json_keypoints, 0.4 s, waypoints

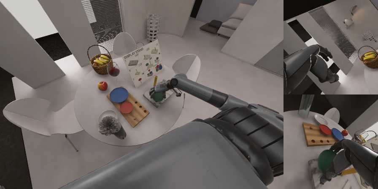R 434 -308 833, 4 3 -100, 50 87 4, 88, tips 17 -11 122, 28 93 125, 6 94 125, -16 87 121. L 614 362 1238, 61 -9 -79, -77 19 -61, 60, tips 17 -9 124, 27 -85 125, 6 -85 125, -16 -85 121. Base. Head -24 55. Camera 116 -29 1449, 52 -23 -82, -41 -91 0
{"right": {"points": [429.3, -310.6, 952.9, 407.6, -354.3, 830.8, 461.0, -260.8, 835.4], "thumb": [16.8, -11.1, 122.4], "index": [27.7, 92.5, 125.0], "middle": [5.6, 93.8, 124.8], "ring": [-16.2, 86.9, 121.0]}, "left": {"points": [541.3, 372.2, 1332.6, 583.3, 369.1, 1213.4, 644.7, 353.9, 1262.1], "thumb": [17.2, -8.7, 123.8], "index": [27.1, -85.2, 124.8], "middle": [5.6, -84.8, 124.6], "ring": [-16.0, -85.2, 121.0]}, "base": [0.0, 0.0, 0.000], "head": [-0.424, 0.967]}

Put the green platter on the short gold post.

{"right": {"points": [429.8, -310.4, 949.0, 411.9, -347.5, 827.2, 457.8, -267.3, 831.1], "thumb": [17.1, -0.1, 125.4], "index": [27.8, 87.7, 125.0], "middle": [5.6, 85.3, 124.4], "ring": [-16.6, 86.9, 121.1]}, "left": {"points": [541.3, 372.2, 1332.7, 583.1, 369.1, 1213.3, 644.8, 353.8, 1262.2], "thumb": [17.3, -8.7, 123.8], "index": [27.0, -85.4, 124.8], "middle": [5.6, -85.2, 124.5], "ring": [-16.5, -85.7, 121.0]}}
